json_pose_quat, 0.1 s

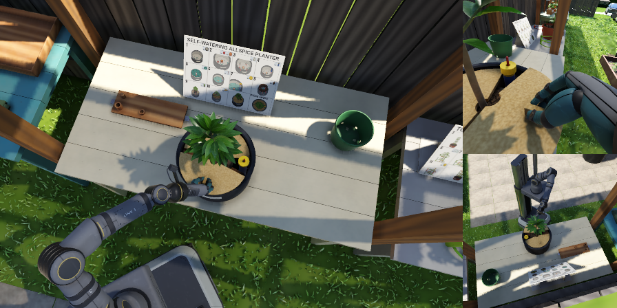R 336 -435 243, 41 -44 -80, -76 -65 -4, 8, tips 13 29 104, 17 49 105, 4 50 105. Base. Camera 79 -406 1395, 25 -13 -96, -48 -88 0
{"arm": {"position": [0.336, -0.435, 0.243], "rotation": [0.116, 0.857, -0.404, 0.297], "gripper": 0.008, "thumb": [0.013, 0.029, 0.104], "index": [0.017, 0.049, 0.105], "middle": [0.004, 0.050, 0.105]}, "base": [0.000, 0.000, 0.000]}

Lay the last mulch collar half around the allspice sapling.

{"arm": {"position": [0.349, -0.448, 0.237], "rotation": [0.130, 0.857, -0.391, 0.308], "gripper": 0.000, "thumb": [0.014, 0.038, 0.101], "index": [0.017, 0.042, 0.103], "middle": [0.004, 0.047, 0.104]}}
